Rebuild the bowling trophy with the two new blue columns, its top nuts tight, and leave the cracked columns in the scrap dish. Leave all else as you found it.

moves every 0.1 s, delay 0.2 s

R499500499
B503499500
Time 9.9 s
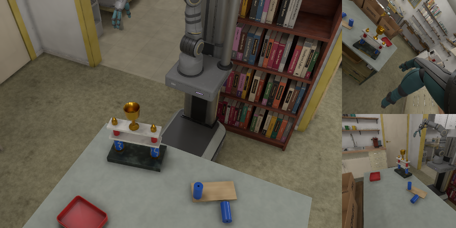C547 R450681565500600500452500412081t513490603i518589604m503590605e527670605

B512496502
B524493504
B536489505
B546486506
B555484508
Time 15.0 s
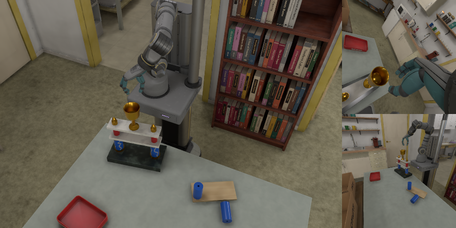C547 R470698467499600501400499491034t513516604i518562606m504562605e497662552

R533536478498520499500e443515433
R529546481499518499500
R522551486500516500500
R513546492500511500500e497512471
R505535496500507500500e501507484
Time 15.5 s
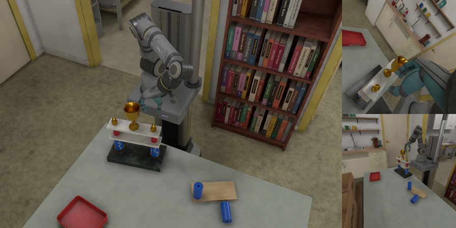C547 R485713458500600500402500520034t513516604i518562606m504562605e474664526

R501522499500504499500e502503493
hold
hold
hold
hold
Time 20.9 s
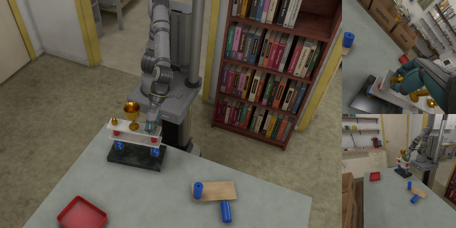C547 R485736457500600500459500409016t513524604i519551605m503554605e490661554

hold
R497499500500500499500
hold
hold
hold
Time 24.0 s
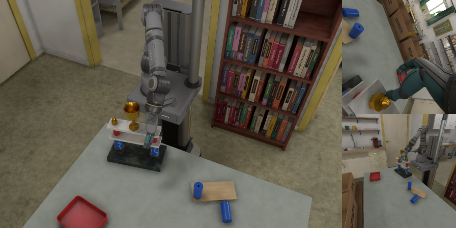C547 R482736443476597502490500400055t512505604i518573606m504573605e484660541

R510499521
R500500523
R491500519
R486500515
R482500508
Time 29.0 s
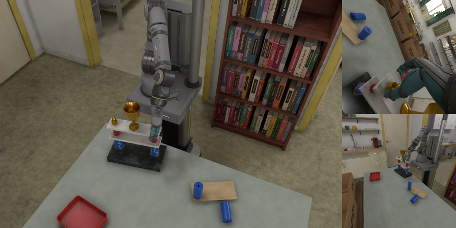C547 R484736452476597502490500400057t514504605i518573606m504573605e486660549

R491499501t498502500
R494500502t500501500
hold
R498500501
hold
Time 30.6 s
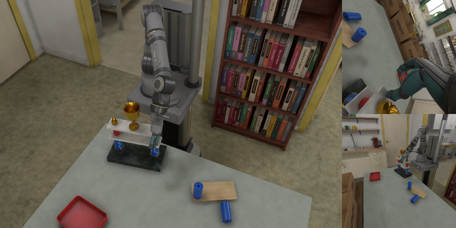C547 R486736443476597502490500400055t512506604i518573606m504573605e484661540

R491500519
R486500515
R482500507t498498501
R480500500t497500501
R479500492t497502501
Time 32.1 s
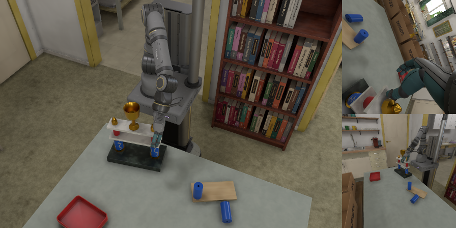C547 R488736445476597502490500400054t512506605i518573606m504573605e484660541

R486500515
R482500507t497498499
R480500500
R479500492t496502500
R480500486t497503500
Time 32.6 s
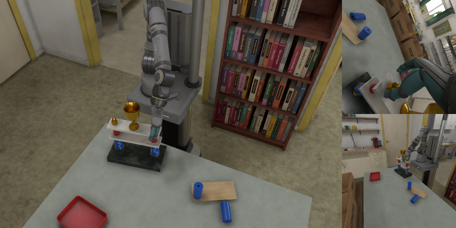C547 R484736452476597502490500400057t514503604i518573606m504573605e486660549

R488500478
R499500474t499503500
R514500478t501501500
R524500487
R526499502t502500500
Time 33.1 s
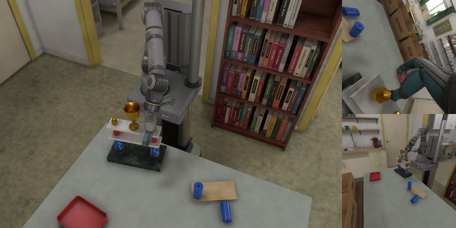C547 R479736444476597502490500400055t511506604i518573606m504573605e484660543

R521499514
R510499521
R500500523
R491500519
R486500515t499499500
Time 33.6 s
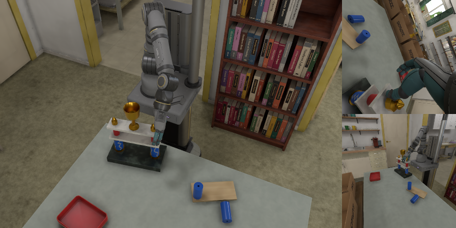C547 R488736447476597502490499400054t513506604i518573606m504573605e485660543

R482500507t497499500
R480500500
R479500492t496501500
R481500486t497503500
R489500478
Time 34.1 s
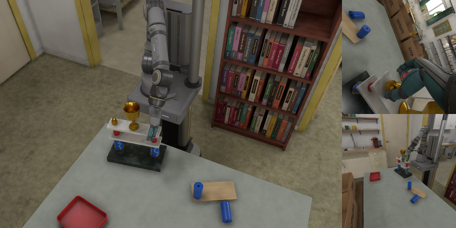C547 R482736452476597502490500400057t513503604i518573606m504573605e486660549

R499500474
R513500478t501501500
R523500487
R526499502
R522499514t501500500
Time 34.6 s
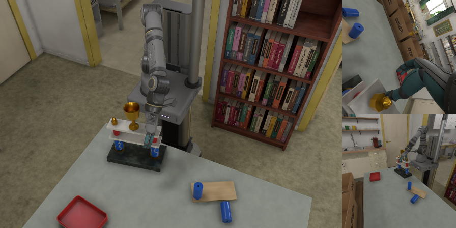C547 R481736443476597502490500400055t511506604i518573606m504573605e483660541

R511499521
R500500523
R491500519t500499500
R486500514
R482500507
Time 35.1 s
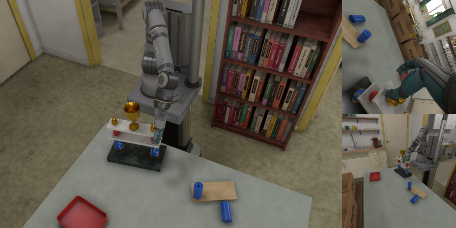C547 R488736449476597502490499400054t514507604i518573606m504573605e485660545

R481500502t497500500
R483500500t497502500
R486500500
R490500501
R493500502t500501500
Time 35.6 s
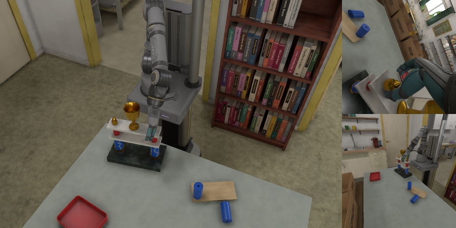C547 R481736452476597502490500400056t512504604i518573606m504573605e485660549

Rt501501500
hold
hold
R497500492
R495500484
R498500475
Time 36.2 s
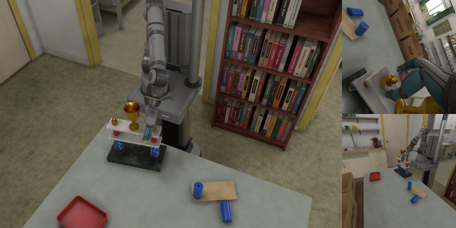C547 R479736453476597502490500400055t513505604i518573606m504573605e485660550

R504500472
R515500478
R524499487
R526499502
R521499514
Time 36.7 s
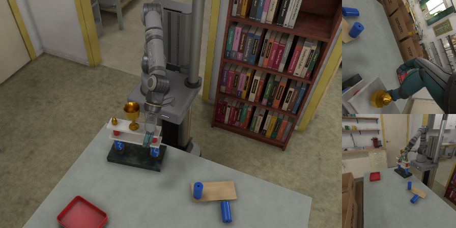C547 R480736443476597503490500400055t513505604i518573606m504573605e483660541

R510500521
R499500523
R491500519
R486500514
R483500507t498500500
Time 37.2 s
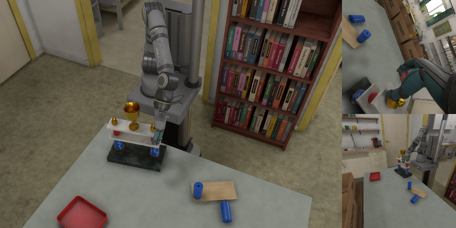C547 R488736448476597502490499400055t513506604i518573606m504573605e485660545

R480500500t497501500
R479500493
R481500486t498503501
R489500478
R500500474t500502500
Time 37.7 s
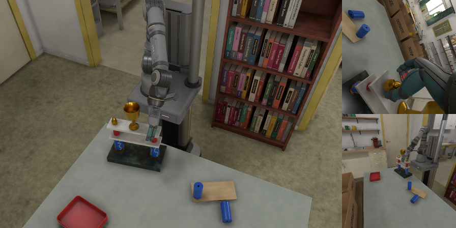C547 R481736451476597502490500400057t512504604i518573606m504573605e485660549

R513500478t501500500
R524499487
R526499502
R522499514
R510500521
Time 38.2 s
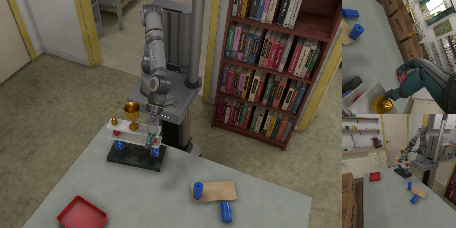C547 R483736442476597502490500400054t512506605i518573606m504573605e483661540

R499500522
R490500519
R486500514
R483500508
R481500502
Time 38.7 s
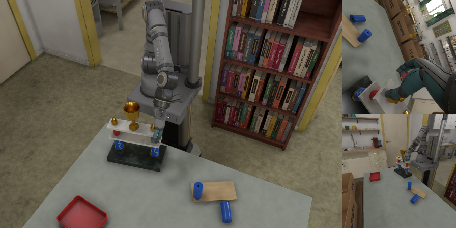C547 R488736450476597502490499400055t515505605i518573606m504573605e485660547

R483500499t498503500
R487500500t499503499
R491499501
R493499503t501500500
Rt500499500
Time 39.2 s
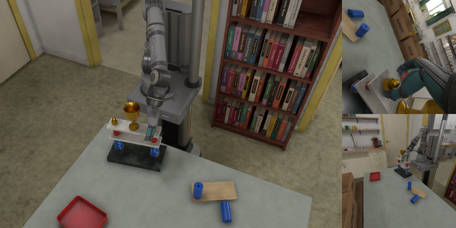C547 R481736452476597502490500400055t512506605i518573606m504573605e485660549

hold
hold
hold
R502500502499505495500t500506500i499496500m500495500
R505499505498511491500
R507499508497515488500i500496500m500495500
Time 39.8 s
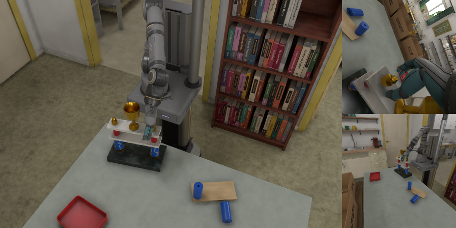C547 R479736453476597502490500400055t512506604i518573606m504573605e485660550

R508498508497516487500t500505500i500496500m500495500
R508498508497516487500t500504500i500496500m500495500
R508498507497515488500t500504500i500495500m500495500
R505499505498509492500t500504500i500495500m500495500
R502500503499503495500t500504500i500494500m500495500
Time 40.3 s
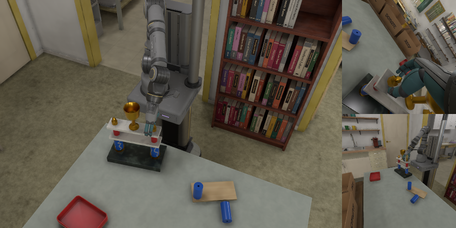C547 R484735456494600501468499405039t513514604i518566606m504565605e486660554

R500500500500498498500i500494500m500495500
R499500500500496499500t500504500i500494500m500495500
R499499499500495500500i500494500m500495500
R499500500500496500500t500504500i500494500m500495500
R499500500500496500500t500504500i500494500m500495500
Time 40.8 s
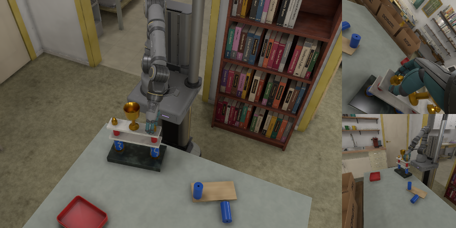C547 R485735457500600500466500406027t513518604i518558606m504558605e486661556

R499500500500496500500t500504500i500497500m500495500
R499500500500495500500t500504500i500499499m500497500
R499500500500493500500t500503499i500495498m500499499
R499499500501484500500t501508498i500491497m500497498
R499498500501473500500t501513497i499488497m500496498
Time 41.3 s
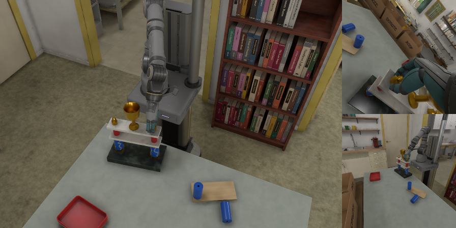C547 R485735457500600500472500404019t513522605i518555606m504553606e485661556

R499497500500465500500t501513497m500495498
R499497501499464500500
R499498500499474500500i500488496
R499499500
hold
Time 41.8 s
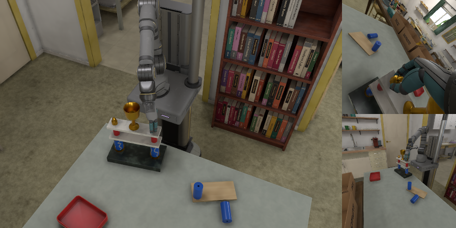C547 R485735457500600500514500401017t513523604i517553606m504553605e479661556

hold
hold
R500492500
R501487500
R507489499500501500500
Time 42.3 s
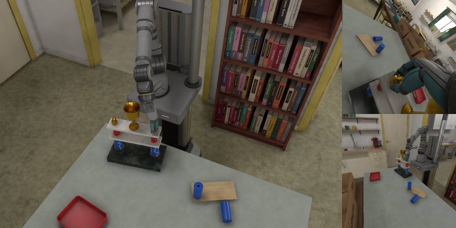C547 R485735457500600500521500402017t512523604i519553606m504552605e478661555

R515498497500502500500
R529510493500503500500
R540520491500504500500
R548529490500505500500
R549536490500506500500t503513496
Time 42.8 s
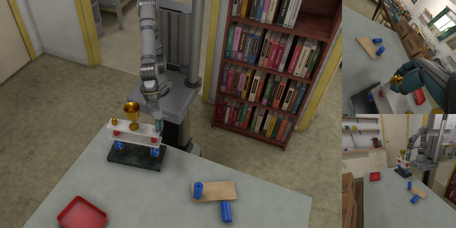C547 R492734456500600500518500402017t512523604i519553606m504552605e479661555

R543545491500506500500
R534551492500505499500
R522554495500504499500
R512552498500504499500
R505549500499503499500
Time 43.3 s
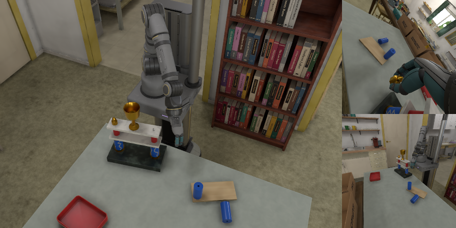C547 R510752451499600500510500400017t513522604i519553606m504552605e485661541

R501544500499503499500
R499541500500502499500
R498538500500503500500
R499535500
R500531499499502499500
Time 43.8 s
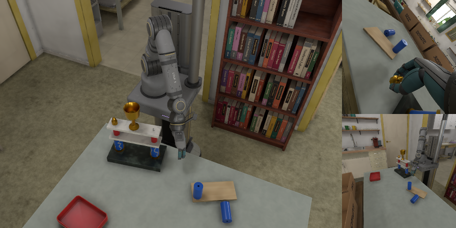C547 R513773451500600501506501400017t513522604i519553606m504552605e491665525

R500524499
R499516499
R500508500
hold
hold
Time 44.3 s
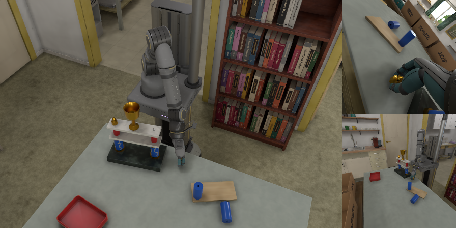C547 R513785451500600500503500400017t513522604i519553606m504552605e490670513

hold
R498500500t501509498i499493498m500498500
Rt500502500i500498500m500499500
R499500500t500499500i500501500m500501500
R499498500t500499500i500501500m500502500
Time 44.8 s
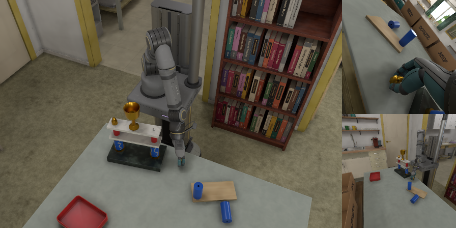C547 R513785451500600500504500400018t513522604i518553606m504552605e490671513

R500490500t500498500i500502500m500502500
R499480500t500498500i500503500m500503500
R499468500500500501500t500494500i500509500m500508500
R498460500t500495500m500508500
R500455500500501500500t500498500i499505499
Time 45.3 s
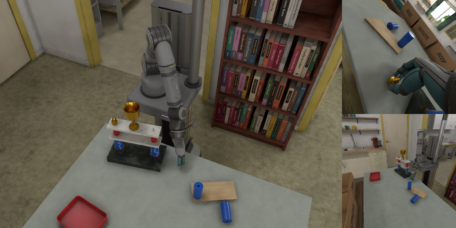C547 R513781451500600500503500400024t513519605i519556606m504555605e490669515

R500453500
R500452500
R499447500500501500500
R498441500
R499437501501501500500
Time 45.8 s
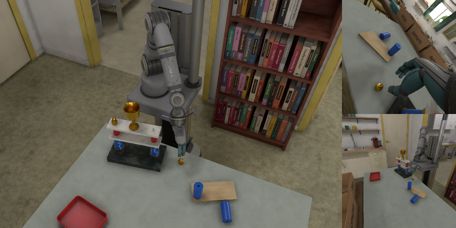C547 R513761451500600499502499400033t513516605i518562605m504562605e489663531

R498435502
R494435503501501500500
R488436503
R478440505501502500500
R467445507
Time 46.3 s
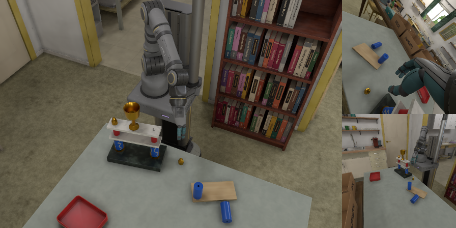C547 R511733451500600500500500400033t513516605i518562605m504562605e484660546

R457453509500502500500
R448461511500502500500
R442470512500502500500
R439476513500502500500
R438481513500502500500
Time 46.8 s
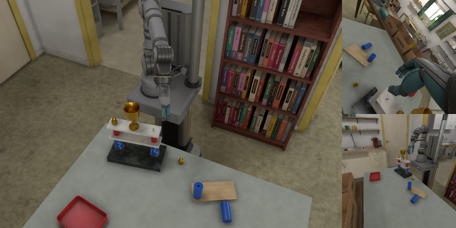C547 R495711455500600500498500400033t513516605i518562605m504562605e480661558

R437482513501502500500
R436484513501502500500
R436485513500502500500
R439493513500502501500
R443503512500502501500
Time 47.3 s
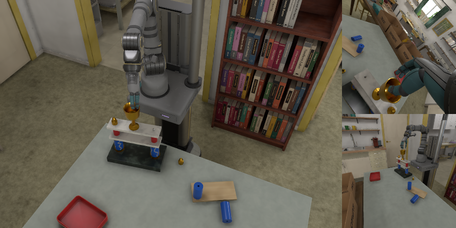C547 R468703461501600500495500400033t513516605i518562605m504562605e477662565

R451517510500502501500
R461531508500502500500
R473542505500502500500
R484550503
R492547501
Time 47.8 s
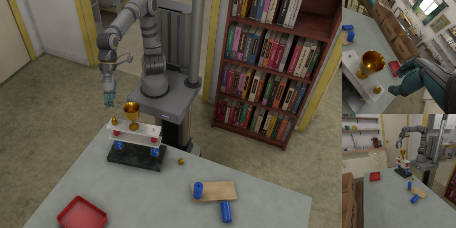C547 R446708466501600500492500400033t513516605i518562605m504562605e475663565

R497538500500501501500
R499523500
R499511500500501500500
hold
hold
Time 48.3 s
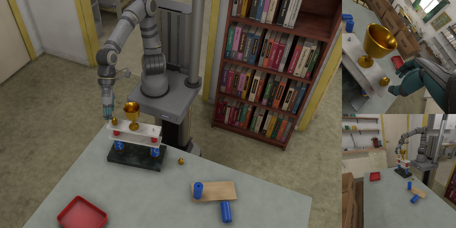C547 R443725467500600500491500400033t513516605i518562605m504562605e474662563

hold
hold
hold
R500500499
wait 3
R502506499500504500500
R505512498500508500500
R506517498500512500500
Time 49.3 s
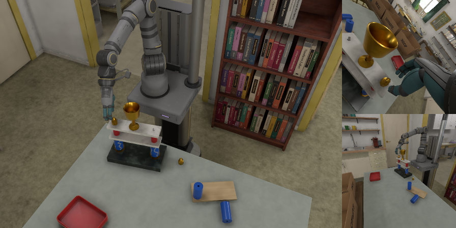C547 R443726467500600500490500400033t513516605i518562605m504562605e474662563

R505517498501515500500
R502516499501517500500
R501515499500518500500
R500514500500517500500
R500511500500516500500
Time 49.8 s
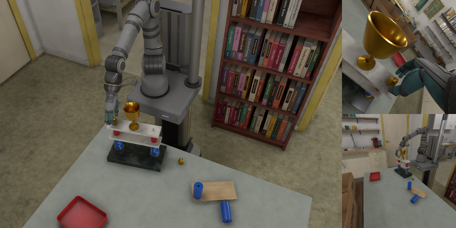C547 R445733466500600501470501405033t513516605i518562605m504562605e478662561

R499508500500511500500
hold
hold
hold
R499499499500499500500t500504500i500498500m500497500
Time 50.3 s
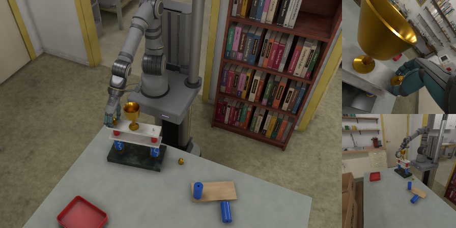C547 R445736466500600500454500411033t513516605i518562605m504562605e482661559

R499499499500497500500t500506500i500496500m500495500
R499500500500496500500m500495500
R500500500500496500500t500505500i500496500m500495500
R500500500500496500500t500504500i500496500m500495500
R500500500500496500500t500504500i500496500m500495500
R499500499500496500500t500499500i500496500m500499500
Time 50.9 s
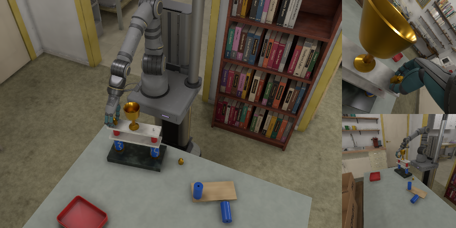C547 R445736466500600500458500409022t513522605i518558605m504556605e481661559

R499500500500494500500i500496500
R499500500500485500500t500509497i500496499m500496498
R500500500500476500500t501519494i500492497m500493497
R500500500500469500500
R499499500500468500500i499492497
